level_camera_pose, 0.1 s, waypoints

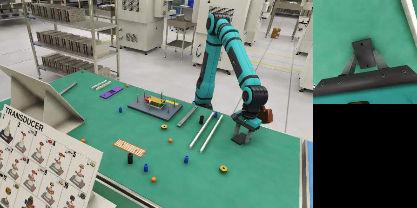R 444 645 833, -1 100 0, -60 0 80, 50. Camera 1460, 3 50 86, 100 -6 0
R611661458499600500440500580050

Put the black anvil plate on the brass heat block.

R611658458500600500441500581040
